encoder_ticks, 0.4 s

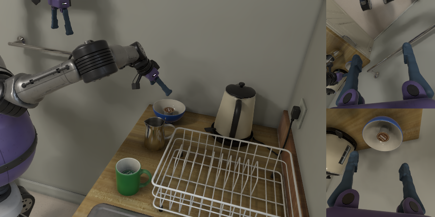R joints -39 129 35 103 -97 50 -118, 596 -380 182, 60 -13 -79, 21 98 0, 100. L joints 142 5 -101 76 -39 98 -110, 376 -21 379, 0 0 -100, 0 100 0, 100. Torso joints 247. Camera -187 -1092 698, 65 57 -51, 68 -73 6
1600,3518,2447,3218,940,2621,708,100,3663,2106,903,2916,1608,3165,797,100,247

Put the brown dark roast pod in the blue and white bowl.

done
